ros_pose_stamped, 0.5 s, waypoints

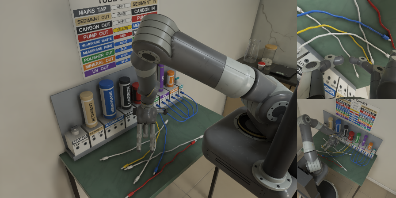R 517 118 972, 10 1 -99, -79 60 -8, 13, tips 0 -19 157, 30 124 157, 0 17 160, -30 123 159. Base. Camera -139 623 1715, 65 -53 -55, -63 -78 0
pose: {position: {x: 0.5171, y: 0.1184, z: 0.9715}, orientation: {x: -0.444, y: 0.894, z: -0.019, w: 0.049}}
gripper: {position: 0.0129}
thumb: {thumb_x: 0.0000, thumb_y: -0.0192, thumb_z: 0.1575}
index: {index_x: 0.0303, index_y: 0.1245, index_z: 0.1571}
middle: {middle_x: 0.0000, middle_y: 0.0170, middle_z: 0.1596}
ring: {ring_x: -0.0303, ring_y: 0.1226, ring_z: 0.1589}
base: {forward: 0.0000, left: 0.0000, turn_left: 0.000}

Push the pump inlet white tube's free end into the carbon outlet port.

pose: {position: {x: 0.4376, y: 0.2007, z: 0.9608}, orientation: {x: -0.688, y: 0.726, z: 0.014, w: 0.004}}
gripper: {position: 0.0131}
thumb: {thumb_x: 0.0000, thumb_y: -0.0198, thumb_z: 0.1577}
index: {index_x: 0.0303, index_y: 0.1252, index_z: 0.1572}
middle: {middle_x: 0.0000, middle_y: 0.0172, middle_z: 0.1598}
ring: {ring_x: -0.0303, ring_y: 0.1250, ring_z: 0.1572}
base: {forward: 0.0001, left: 0.0000, turn_left: 0.001}
